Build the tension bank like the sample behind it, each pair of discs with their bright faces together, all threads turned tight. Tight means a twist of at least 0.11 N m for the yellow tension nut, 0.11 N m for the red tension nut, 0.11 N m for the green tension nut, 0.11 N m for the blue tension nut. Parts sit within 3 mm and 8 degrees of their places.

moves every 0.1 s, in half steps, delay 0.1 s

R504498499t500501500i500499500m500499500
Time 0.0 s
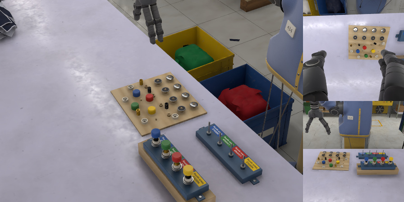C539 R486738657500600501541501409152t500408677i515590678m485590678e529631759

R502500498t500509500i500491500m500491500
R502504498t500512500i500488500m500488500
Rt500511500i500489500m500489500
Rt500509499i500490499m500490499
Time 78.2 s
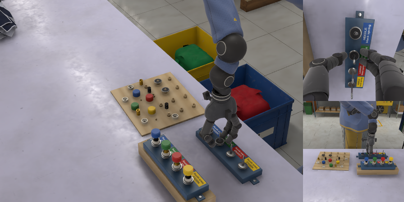C539 R546791562500600500587500549035t500471676i515528678m485528678e536647657

R504418501500504500500t500499500
R502404502500506500500
R491390504500510500500
R474382509500518500500
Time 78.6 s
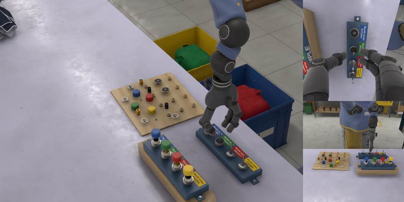C539 R545775562500600500589500546036t500470676i515529678m485529678e541639665

R441406521502528500500
R408438535502538500500e497506544
R384474549502542500500
R378492561502542500500
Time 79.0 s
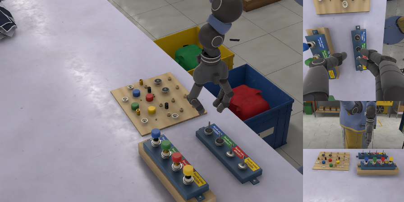C539 R527758569501600499598500522036t500470676i515529678m485529678e542638676

R385500575502542500500
R397500588502542502500
R410500603502540502500
R427500614502538502500e513500568
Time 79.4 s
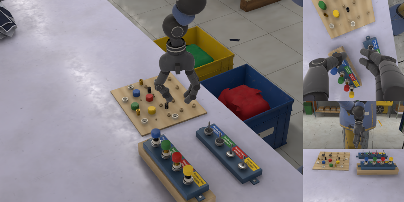C539 R507758584501600499600499496036t500470676i515529678m485529678e539645690

R447502622504532503500e546454556
R467496628504530503500e555448560
R489496628502526502500e557456564
R501500631502522500500e552474576
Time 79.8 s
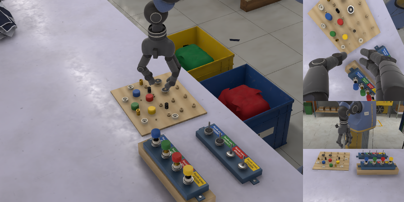C539 R496758612500600499596499470036t500470676i515529678m485529678e550636705

R514502627502520500500e545490582
R523506623502518500500
R524530605502514500500
R523576578502508500500
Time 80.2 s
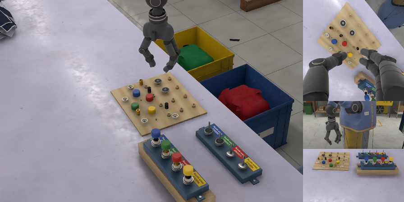C539 R498759636500600499591500459036t500470676i515529678m485529678e560636725

R517604546502504500500
R510606522
R505584507
R506560501
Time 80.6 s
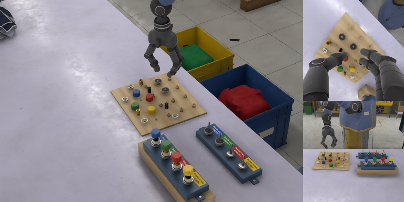C539 R501782645500600500590500456036t500470676i515529678m485529678e554646729

R506538501
R504524501
R504514501
R502504500
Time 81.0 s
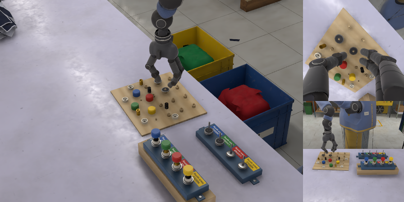C539 R501788645500600500590500456036t500470676i515529678m485529678e551650728

hold
hold
hold
hold
R502514502
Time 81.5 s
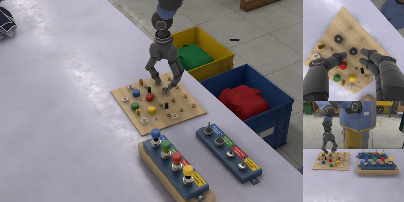C539 R501789645500600500590500456036t500470676i515529678m485529678e551650728

R499530504
R499536504
R502530500
R504522501500498500500
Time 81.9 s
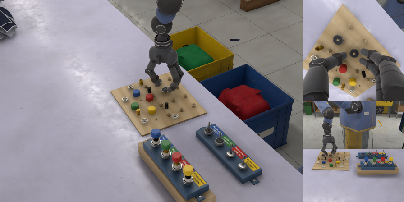C539 R500796645500600500590500456036t500470676i515529678m485529678e548654728

R504514501
hold
hold
hold
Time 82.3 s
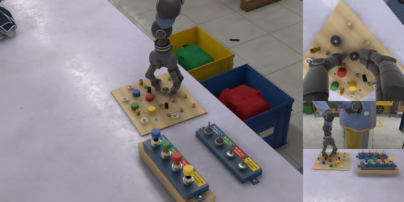C539 R500798645500600500590500457036t500470676i515529678m485529678e547655727

R502498500t500504500i500495500m500495500
hold
hold
Rt500504500i500495500m500495500
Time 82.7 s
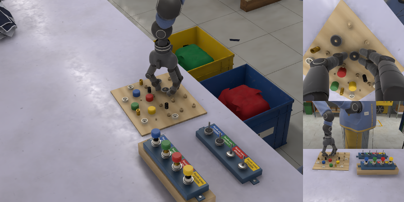C539 R500798645500600500590500457029t500473676i515524678m485524678e547655727

Rt500504500i500495500m500495500
Ri500495500
Rt500504500i500495500m500499500
Rt500501500i500499500m500499500
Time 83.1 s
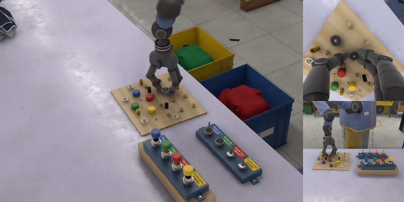C539 R500798645500600500590500457023t500475676i515521678m485521678e547655727

Rt500504499i500497499m500496499
Rt500508497i500494497m500493497
Rt500509497i500493497m500492497
Rt500509497i500492497m500492497
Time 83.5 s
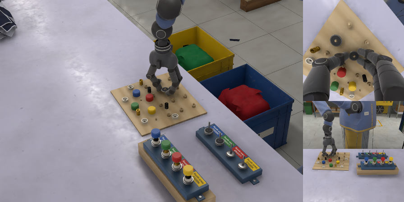C539 R500798645500600500590500457021t500477676i515519678m485520678e547655727

Ri500493498
hold
hold
R502492500
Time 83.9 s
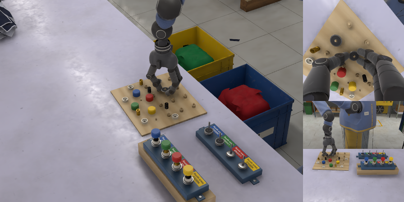C539 R500798645500600500590500457020t500477676i515519678m485520677e547655727

R502482500
R502464500e511482498
R502442500
R502410498
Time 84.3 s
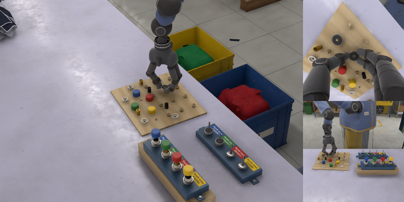C539 R500792645500600500590500457019t500477676i515519678m485520677e550650728

R502382492
R499366484
R494368466500496500500
R489400431500490500500e501458441
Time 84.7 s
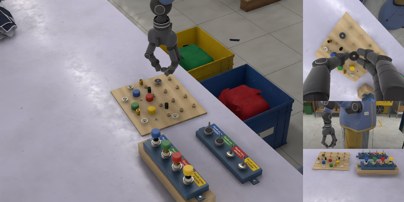C539 R500766641499600500591500458019t500477676i515519678m485520677e559639727

R486438397500486498500e468482416
R490472378500482498500e444510410
R494492374500480500500e430540421
R504498378500478500500e434544424
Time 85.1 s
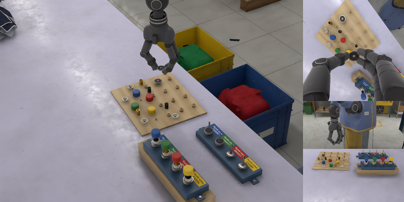C539 R497758617500600501595500470019t500477676i515519678m485520677e550638709

R515496383498476500500e435550428
R530494381498474502500e443546426
R542494382498474502500e464520415
R554496382498472502500
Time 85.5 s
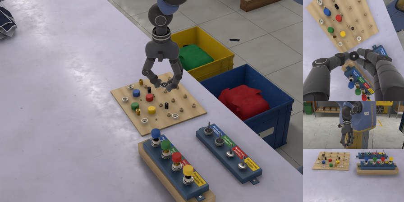C539 R502758592500600501599500488019t500477676i515519678m485520677e541644692

R570494383498468500500
R585494390498466500500
R597494401498464500500
R607494413496464499500
